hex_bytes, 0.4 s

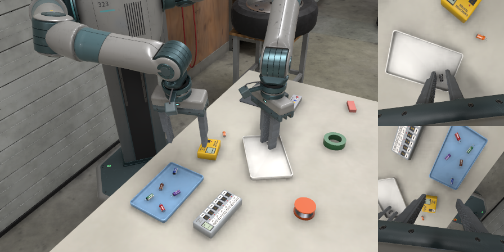R -47 616 770, 6 98 16, -96 1 29, 84. L 188 702 846, -1 100 0, -47 -1 88, 26. Camera 718, -4 60 80, 100 7 0

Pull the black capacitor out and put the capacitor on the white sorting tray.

8007FA80280080080057380A808649800800800CC7
